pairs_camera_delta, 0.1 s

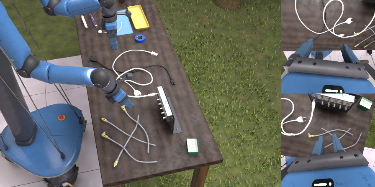R -56 42 1472, 45 46 77, 55 54 -64, 29. L -130 -258 1642, 9 70 70, 8 70 -71, 94. Camera 2111, 0 -65 -76

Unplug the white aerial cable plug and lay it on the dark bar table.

R: position x=+28 y=-21 z=+32 rotation rx=+5.0 ry=+8.4 rz=+1.3 | L: position x=+0 y=+0 z=+0
